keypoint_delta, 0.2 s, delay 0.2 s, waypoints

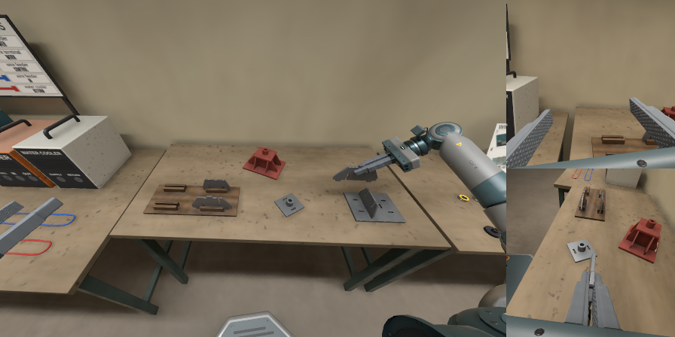R 401 450 471, -79 61 3, 4 0 100, 6. L -524 338 232, 11 7 99, 97 -23 -9, 128. Base. Camera 638, 0 68 73, 100 0 0

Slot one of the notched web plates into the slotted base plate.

R609509489502502508502502496 L499501500500498499500499500 B500500500
